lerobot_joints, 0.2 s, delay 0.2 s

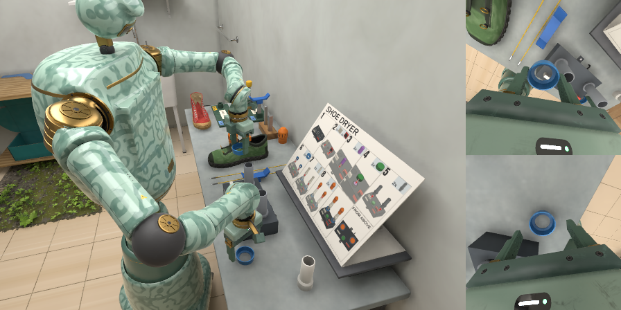R joints 67 42 -98 101 -140 83 -94, 400 -198 52, 0 0 -100, -70 -72 0, 89. L joints 82 39 -92 119 110 -105 -23, 372 135 201, 0 1 -100, 67 -74 -1, 57. Torso joints 411. Base. Camera 443 -743 772, -9 82 -57, 100 8 -5
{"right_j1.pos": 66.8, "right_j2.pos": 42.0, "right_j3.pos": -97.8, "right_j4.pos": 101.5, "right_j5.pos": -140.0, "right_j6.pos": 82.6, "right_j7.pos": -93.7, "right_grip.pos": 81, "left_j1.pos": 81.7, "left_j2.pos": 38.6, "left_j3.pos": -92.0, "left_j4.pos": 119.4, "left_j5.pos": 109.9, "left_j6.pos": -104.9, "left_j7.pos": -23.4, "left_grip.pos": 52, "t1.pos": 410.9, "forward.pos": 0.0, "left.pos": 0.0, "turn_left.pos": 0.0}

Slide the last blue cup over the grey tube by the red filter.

{"right_j1.pos": 66.6, "right_j2.pos": 41.9, "right_j3.pos": -97.8, "right_j4.pos": 101.2, "right_j5.pos": -140.1, "right_j6.pos": 82.4, "right_j7.pos": -93.6, "right_grip.pos": 81, "left_j1.pos": 82.7, "left_j2.pos": 27.6, "left_j3.pos": -91.9, "left_j4.pos": 107.4, "left_j5.pos": 110.7, "left_j6.pos": -103.8, "left_j7.pos": -18.9, "left_grip.pos": 45, "t1.pos": 410.9, "forward.pos": 0.0, "left.pos": 0.0, "turn_left.pos": 0.0}
